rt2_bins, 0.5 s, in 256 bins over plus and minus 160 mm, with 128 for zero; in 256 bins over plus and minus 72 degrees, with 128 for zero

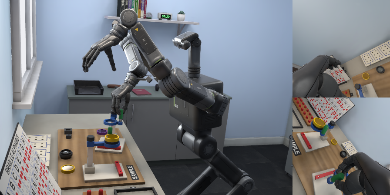R 435 20 204, 1 -1 -100, 95 30 0, 12, tips 15 33 124, 24 61 125, 7 59 126, -10 43 56, -22 42 51. L 595 179 443, 0 0 -100, -100 0 0, 96, tips 15 12 123, 21 -106 124, 4 -106 125, -13 -107 122, -28 -104 102. Base. Camera 973 1408 669, -42 -87 -25, -91 41 7

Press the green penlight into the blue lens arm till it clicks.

0 128 128 120 128 128 128 255 128 128 128 128 128 128 128 128 128 128 128 128 128 128 128 128 128 128 128 128 128 0 128 128 128 128 128 128 128 128 128 128 128 128 128 128 128 128 128 128
